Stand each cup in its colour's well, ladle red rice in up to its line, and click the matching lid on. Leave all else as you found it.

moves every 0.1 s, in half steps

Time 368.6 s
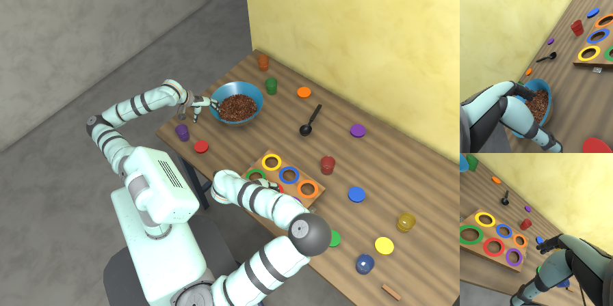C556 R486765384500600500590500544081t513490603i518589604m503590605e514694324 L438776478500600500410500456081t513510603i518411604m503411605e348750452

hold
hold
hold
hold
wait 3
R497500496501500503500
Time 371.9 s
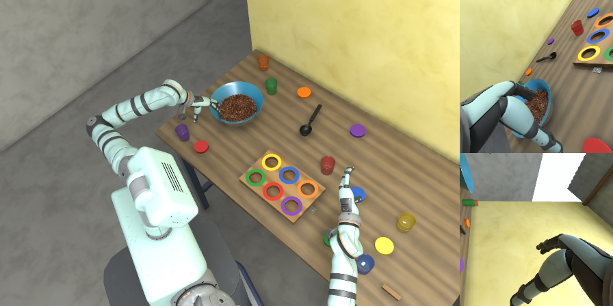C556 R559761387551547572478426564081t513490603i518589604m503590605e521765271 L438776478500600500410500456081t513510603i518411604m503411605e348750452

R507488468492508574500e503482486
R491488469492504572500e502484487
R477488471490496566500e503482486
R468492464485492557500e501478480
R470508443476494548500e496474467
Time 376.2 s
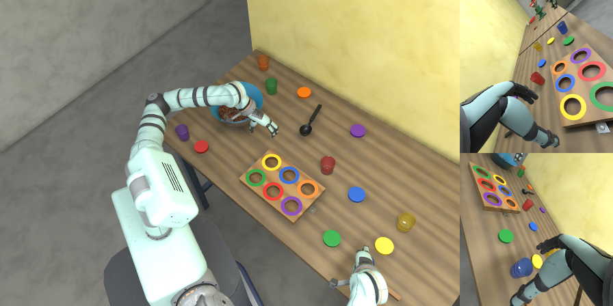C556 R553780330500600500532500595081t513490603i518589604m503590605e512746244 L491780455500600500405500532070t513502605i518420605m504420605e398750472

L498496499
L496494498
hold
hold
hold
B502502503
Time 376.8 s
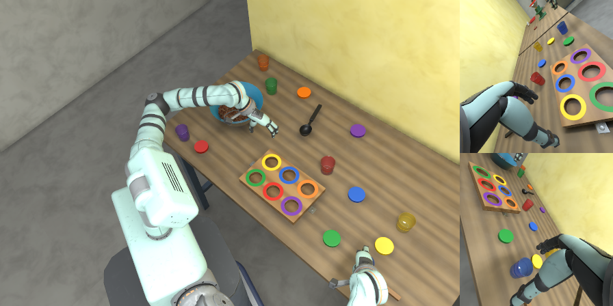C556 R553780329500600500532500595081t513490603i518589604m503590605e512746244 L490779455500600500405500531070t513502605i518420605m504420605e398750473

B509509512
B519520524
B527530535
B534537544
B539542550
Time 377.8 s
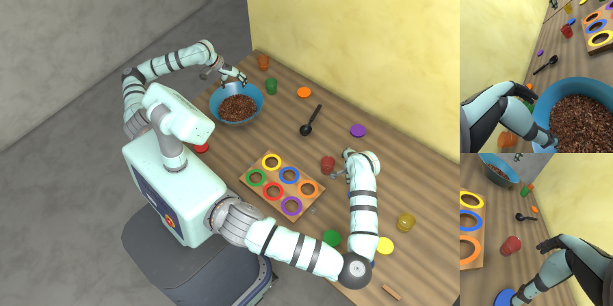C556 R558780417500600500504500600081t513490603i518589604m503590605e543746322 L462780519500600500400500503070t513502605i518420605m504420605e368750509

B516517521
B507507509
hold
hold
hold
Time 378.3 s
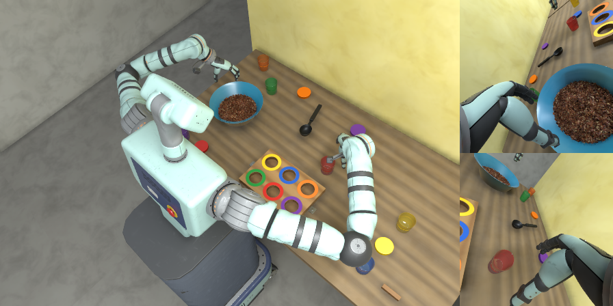C556 R556780426500600500500500600081t513490603i518589604m503590605e545746332 L457779525500600501400500499070t513502605i518420605m504420605e363750513

hold
hold
hold
hold
hold
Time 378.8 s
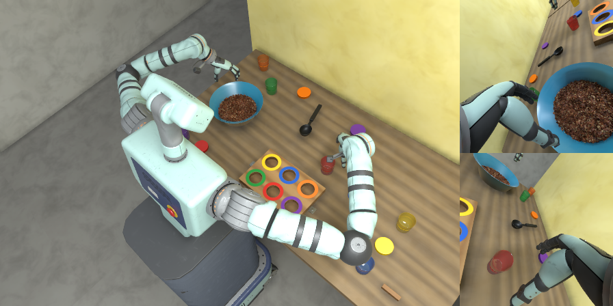C556 R556780427500600500500500600081t513490603i518589604m503590605e546746333 L457779526500600500400500499070t513502605i518420605m504420605e364750513

hold
R510500487500502500500t500502501i500498501m500497500 L489500492499504501500
R521504473500506500500t500505501i500495501m500495500 L477504483496512501500
R537508455500510500500m500495500 L462506470492520503500
R552512436500514500500t500506500i500495500m500495500 L450510459489526506500
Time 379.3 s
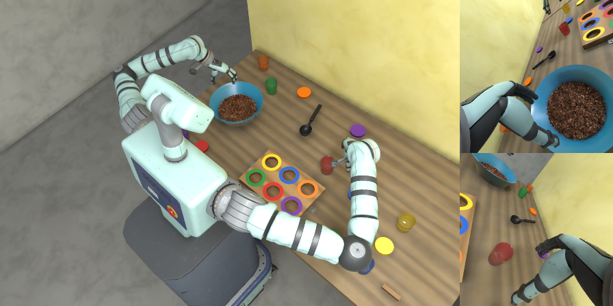C556 R561781422500600500504500600078t513494604i518584605m503585605e544745328 L452781522498600497400499508070t513502605i518420605m504420605e360749511

R561514425500518500500t500502500i500498500m500499500 L443512452489530506500
R565516421499518499500t500510501i500494501m500497500 L438514449487532507500
R566518422499518499500t500501500i500498500 L436516451486534508500
R565518424500518500500t500507501i500496501 L438516452484534507500
R565516424500518500500t500497499i500501499 L438516449486534506500e470496482
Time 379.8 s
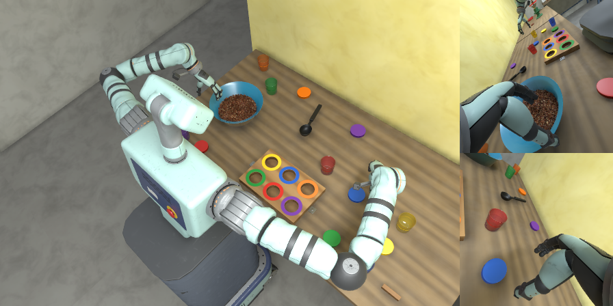C556 R579786401499600501521500598067t513500605i518579606m504582605e538740316 L436785509490599487407496537070t513502605i518420605m504420605e350746506

R566516422499518499500t500498500m500499500 L436514448487534507500e475496483
R565516421499518499500 L438514449486534508500e476494484
R564518422499518499500i500501500 L438516449486534508500e476492484
R561518428499516499500 L436516451486534508500
R552520436499514499500 L438516449484534507500
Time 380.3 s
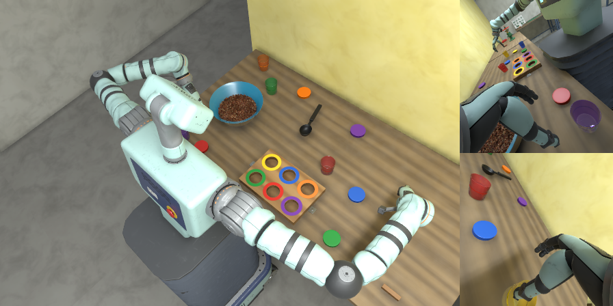C556 R597792380499600500536500593070t513498605i518580605m504581605e535741312 L419790495479596481424496565070t513502605i518420605m504420605e343744501

R538516456499512499500 L441516452487530507500
R521514473 L446518458489526506500
R508506489 L460518469492520506500
L476514482494512503500
L489506492
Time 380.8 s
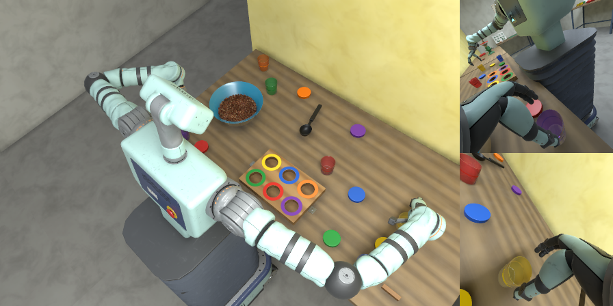C556 R603795373500600500541500591069t513498605i518580605m504581605e535744313 L407795485471593477439500579070t513502605i518420605m504420605e339743498

L494500497
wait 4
R497496500
hold
R497496500
hold
hold
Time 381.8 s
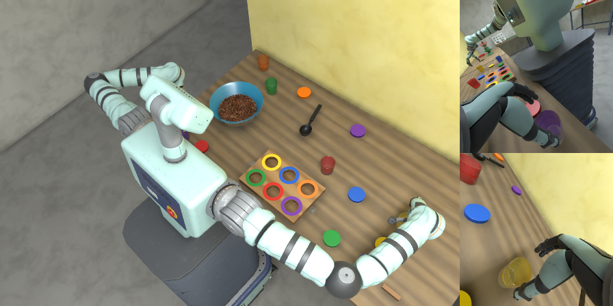C556 R603795374500600500541500591069t513498605i518580605m504581605e535744313 L407795485470593477439500580070t513502605i518420605m504420605e339743498

L499506499
L497518497t500498500i500503500m500503500
L497530497t500499500i500502500m500501500
L497536497t500496500i500503500m500502500
L499538499t500498500m500502500
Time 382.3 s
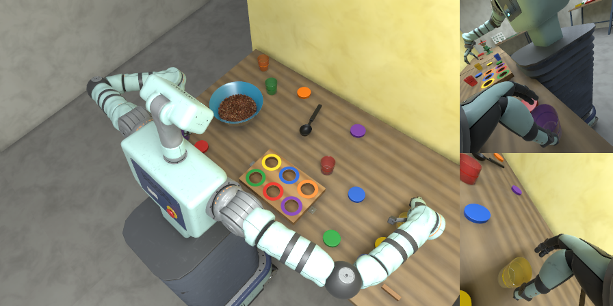C556 R603795374500600500541500591069t513498605i518580605m504581605e535744313 L407802484470593477439500579065t513499605i518423605m504421605e339748497

L499534499t500497500i500503500
L499524499t500499500i500501500
L497514500t500497500i500502500m500501500
L499506501t500501500i500499500
L499500499t500501500
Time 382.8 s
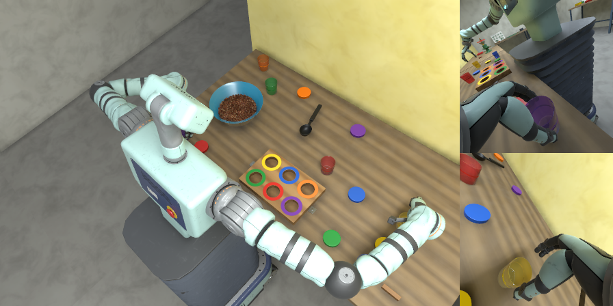C556 R603795374500600500541500591069t513498605i518580605m504581605e535744313 L407808484470593477439500580062t513498605i518424605m504423605e340753497

hold
Lt500499500i500501500m500502500
Lt500498500i500503500m500501500
Lt500499500i500502500m500501500
Lt500498500i500502500m500501500
Lt500497500i500503500m500502500
Li500506500m500505500
Lt500497500m500505500
Lt500497500i500505500m500505500
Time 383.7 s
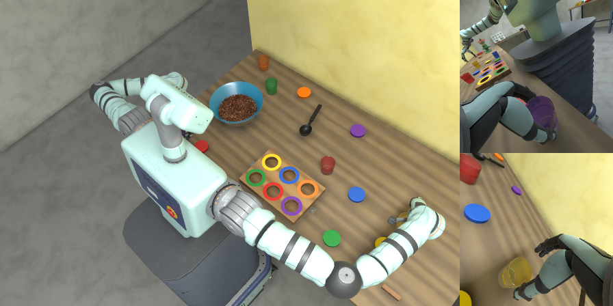C556 R603795374500600500541500591069t513498605i518580605m504581605e535744313 L407808484470593477439500580052t513494605i518431605m504429605e339753497

Lt500497500i500505500m500505500
Lt500496500i500505500m500505500
Lt500501500i501500500m500505500
Li500499500m500505500
Lt500498500i500502500m500500499
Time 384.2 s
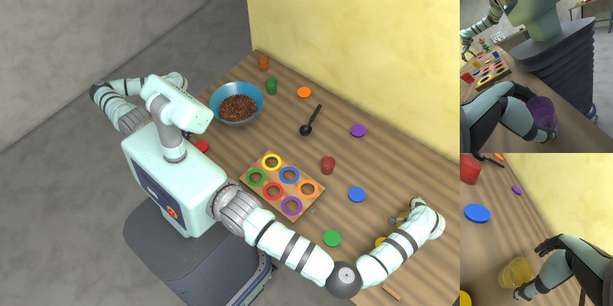C556 R603795374500600500541500591069t513498605i518580605m504581605e535744313 L407808484470593477439500580048t513494605i518433605m504435606e339753497

Lt500494500i500503500m500499500
L499496499i500503500
L500482497t500496500m500501500e501498501
L504464496t500496500i500503500m500502500
L507440493
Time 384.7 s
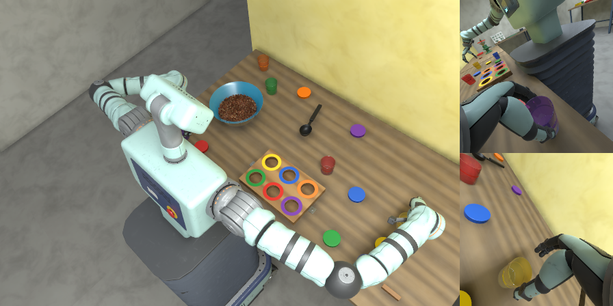C556 R603795374500600500541500591069t513498605i518580605m504581605e535744313 L408804484470593477439500580046t513492605i518434605m504434605e339751497

L513420487
L521420479
L534430469500496500500
L549454456500492500500
L564478445497490500500
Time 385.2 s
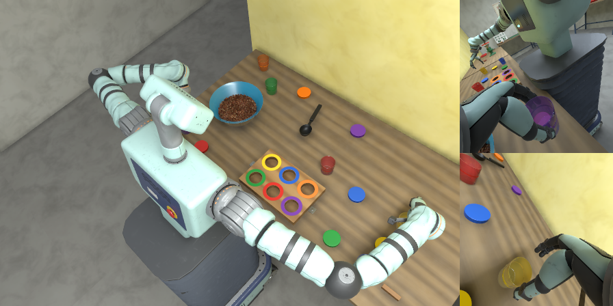C556 R603795374500600500541500591069t513498605i518580605m504581605e535744313 L416786477471593478437499578046t513492605i518434606m504434606e344742503

L574492438499488499500
L578496434499488499500e578570533
L576498432499488499500e588570528
L578498431499486499500e596562525
L578498431500486497500e603556518
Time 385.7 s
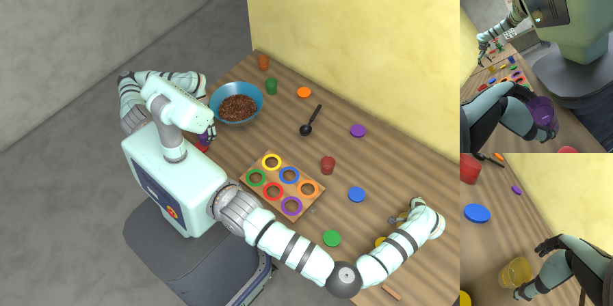C556 R603795374500600500541500591069t513498605i518580605m504581605e535744313 L437785459473593474429499571046t513492605i518434606m504434606e366758511

L579498432500486497500
L579498432499486499500
L578498431499488499500
L578498431500488497500e615534484
L576498432500486497500e610530475
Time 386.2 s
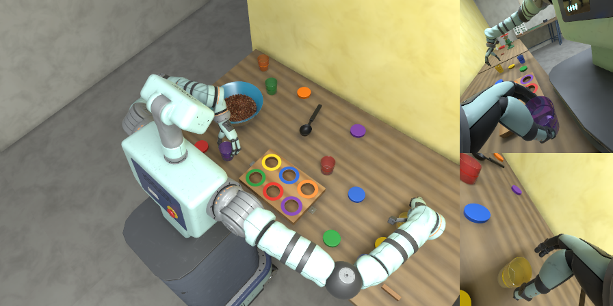C556 R603795374500600500541500591069t513498605i518580605m504581605e535744313 L459785441476593471422499562046t513492605i518434606m504434606e397768512

L576498432500486497500e605522469
L578498431500488497500e603516462
L579498432500488497500e598512456
L578498434499486499500e592510450
L576498432499486499500e588506446
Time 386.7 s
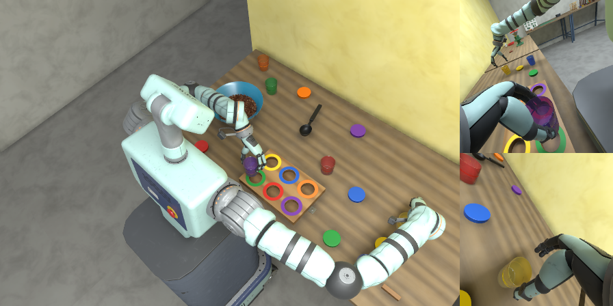C556 R603795374500600500541500591069t513498605i518580605m504581605e535744313 L481785423479593469415499553046t513492605i518434606m504434606e425771501

L576498432500486497500e582502441
L576498432500486497500e575500436
L576498432500488497500e571498432
L572504434500488497500
L566510439500488497500
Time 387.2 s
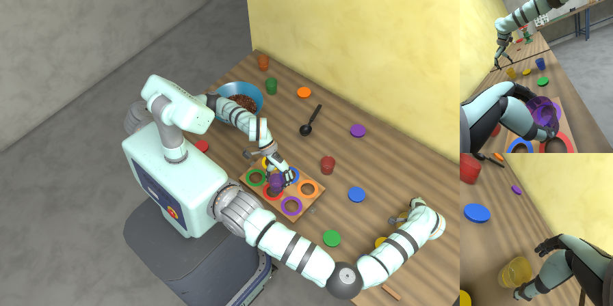C556 R603795373500600500541500591069t513498605i518580605m504581605e535744313 L502786404483593466410499543046t513492605i518434606m504434606e445770485

L552526453500492497500
L537540466500494497500
L520538480
L508530492
L503516497
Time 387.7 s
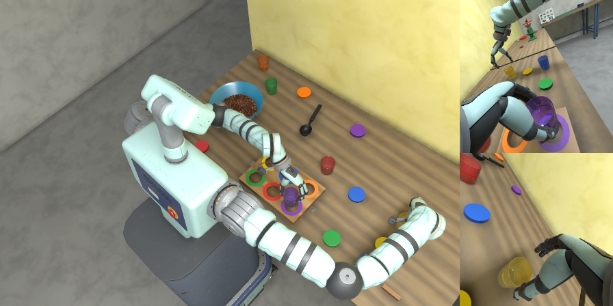C556 R603795374500600500541500591069t513498605i518580605m504581605e535744312 L512795396485593466408499539046t513492605i518434606m504434606e449773475

L499504499
hold
hold
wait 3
L496496501
hold
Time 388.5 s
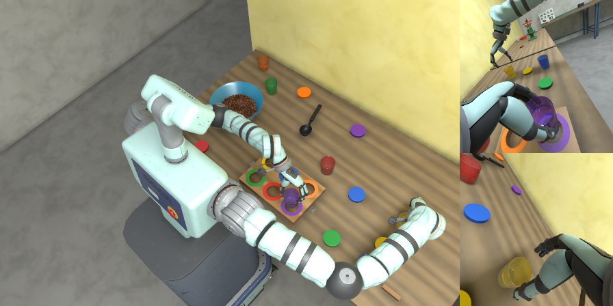C556 R603795374500600500541500591069t513498605i518580605m504581605e535744313 L512795396485593466408500539046t513492605i518434606m504434606e449774475

hold
Lt501496499i499503499m500502499
L497498500
L497504500
L499512499
L499522499
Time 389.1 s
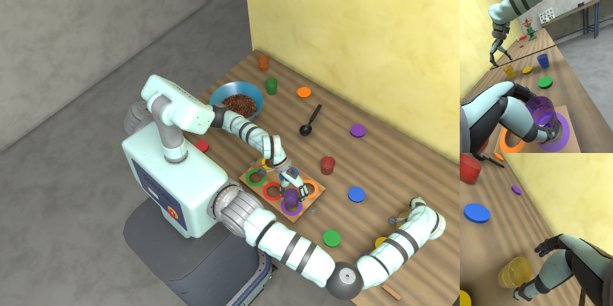C556 R603795374500600500541500591069t513498605i518580605m504581605e535744313 L512797396485593466408500539046t513493604i517434605m504434605e449775474

L500530500
L500530500
L497528500
L497520500
L497510500t500497500i500502500m500501500
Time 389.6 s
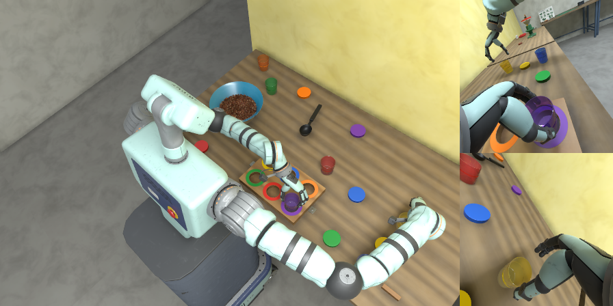C556 R603795374500600500541500591069t513498605i518580605m504581605e535744313 L512805396485593466408500539046t513493604i517434605m504434605e446779473

Lt500499500i500501500
L497498500t500501500i500499500m500499500
Lt500501500i500499500m500498500
Lt500502500i500498500m500497500
Lt500503500i500497500m500497500
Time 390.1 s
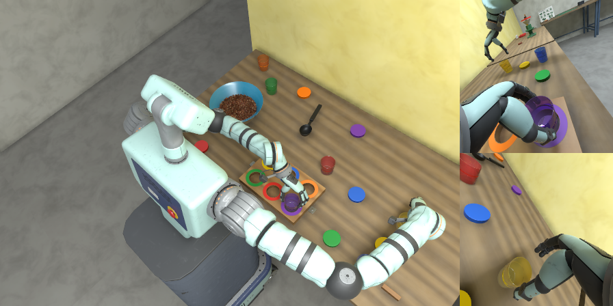C556 R603795374500600500541500591069t513498605i518580605m504581605e535744313 L512806396485593466408500539050t513495604i518433605m504432605e446779473

Lt500505500i500492500m500493500
Lt500506500i500490500m500490500
Lt500503500m500492500
hold
hold
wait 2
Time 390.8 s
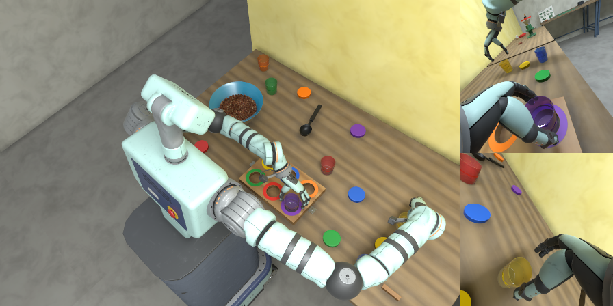C556 R603795374500600500541500591069t513498605i518580605m504581605e535744313 L512806396485593466408500539065t513499604i518422605m503422605e446779473

L497490500
L497482500t499501500i500499500m500499500
L496472501t499503500i500497500m500497500
L497464506
L496454518500496500500e504484513
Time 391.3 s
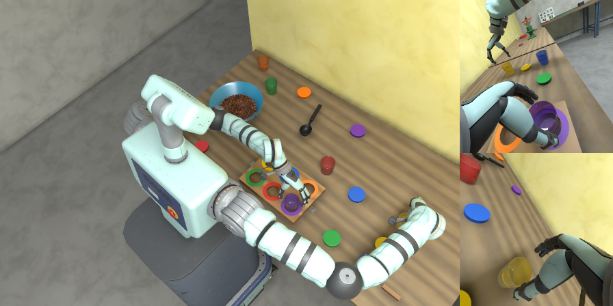C556 R603795374500600500541500591069t513498605i518580605m504581605e535744313 L512801397485593466408500539069t512502604i518420605m503420605e448776474

L493450538503492500500
L490462564506486500500
L489478588506480500500
L487488600507476499500
L486494602508474500500
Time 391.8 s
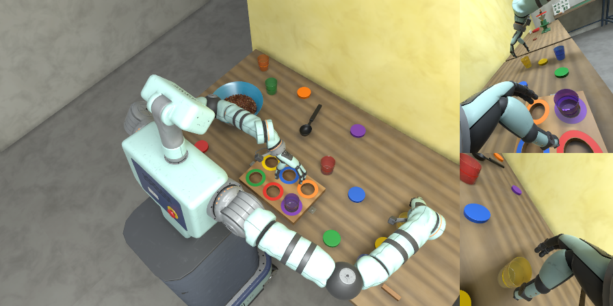C556 R603795374500600500541500591069t513498605i518580605m504581605e535744313 L510793416491594468403499524070t512502604i518420605m503419605e441772487

L486496605508472500500
L486498605508472500500
L486498605508474500500e452496542
L487498603508474500500
L487498603508472500500
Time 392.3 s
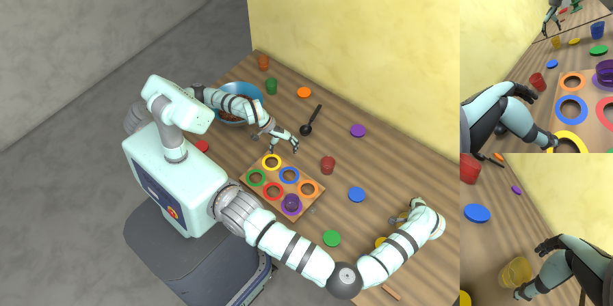C556 R603795374500600500541500591069t513498605i518580605m504581605e535744313 L508793445499596474400499498070t512502604i518420605m503419605e428771500

L487496603508472500500
L486496605510474501500
L486498605510474501500
L487498603508474500500
L487498603508472500500
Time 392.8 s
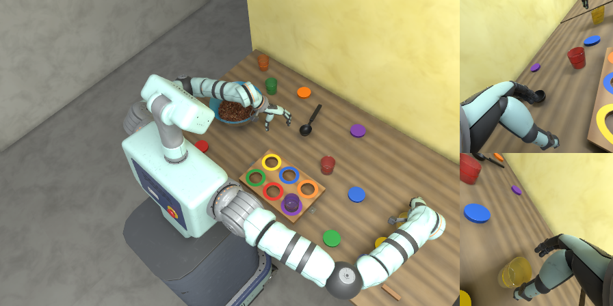C556 R603795374500600500541500591069t513498605i518580605m504581605e535744312 L505793474504598482404499473070t512502604i518420605m503419605e415767509

L487496603510472499500
L487496603510474499500
L486498605508474500500
L486498605508472500500
L487496603510472499500
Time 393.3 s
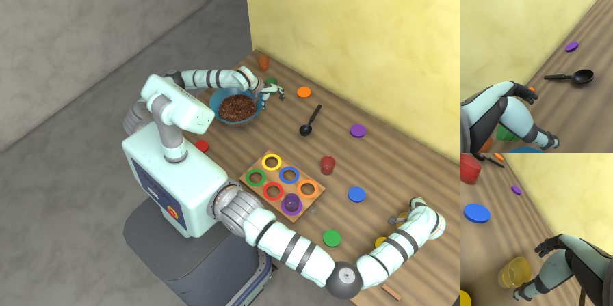C556 R603795374500600500541500591069t513498605i518580605m504581605e535744312 L502793503508599491414502449070t512502604i518420605m503419605e406763513

L487496603510472499500
L487498603508472500500
L487498603508474500500
L487496603510474499500
L487496603510472499500
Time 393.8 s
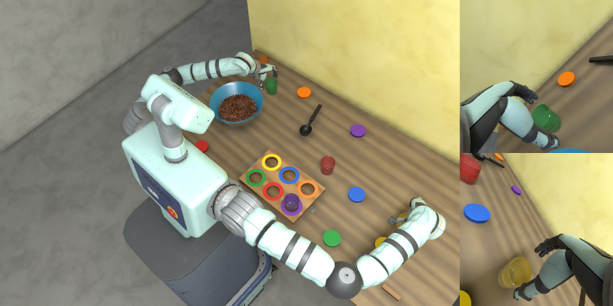C556 R603795374500600500541500591069t513498605i518580605m504581605e535744312 L499793532510600501430507429070t512502604i518420605m503419605e404760514

L487496603510472499500
L489496602510474499500
L490498603510474499500
L489498602508472500500
L490500595508474500500
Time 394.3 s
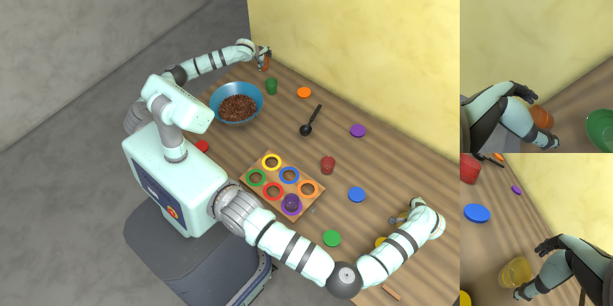C556 R603795374500600500541500591069t513498605i518580605m504581605e535744312 L496793561508599510450513414070t512502604i518420605m503419605e409758514

L492504582508478500500
L492506559508486500500
L496506535506492500500
L497502514
L499498501
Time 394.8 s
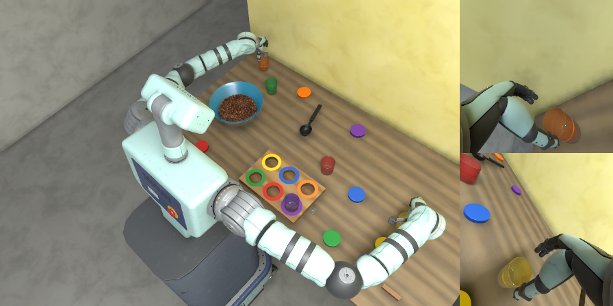C556 R603795374500600500541500591069t513498605i518580605m504581605e535744312 L495795576506599516461517409070t512502604i518420605m503419605e417756513

hold
hold
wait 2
R494504500
R494514500t500501500i500497500m500497500
R494526500i500498500m500499500
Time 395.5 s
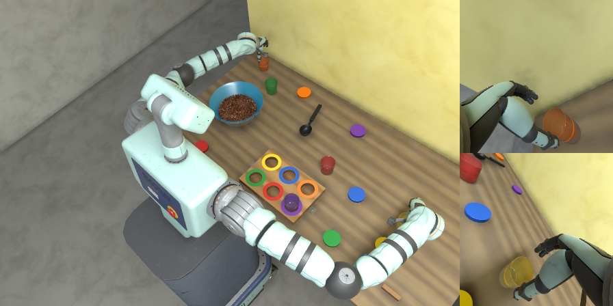C556 R603797374500600500541500591069t513499605i518580605m504580605e534745312 L495795576507598516461517409070t512502604i518420605m503419605e417756513

R493534501t500503500i500497500m500499500
R496534501m500498500
R497532500t500502500i500497500
R497522500t500500499i500499500m500498500
R497512500t500501500i500498500
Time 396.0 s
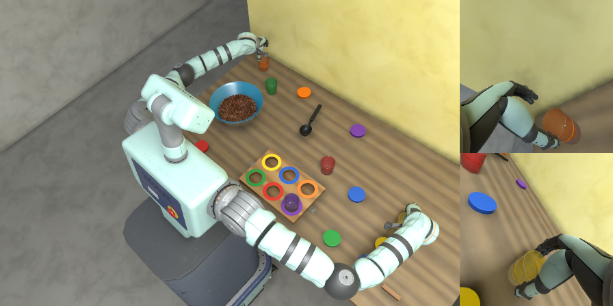C556 R603806374500600500541500591062t513502605i518576605m504577605e534751314 L495795576507598516461517409070t512502604i518420605m503419605e417756513

Ri500501500
R496498499
Rt500502500i500499500m500498500
R497496500t500503500i500496500
Rt500501500i500499500
Rt500502500i500498500m500498500
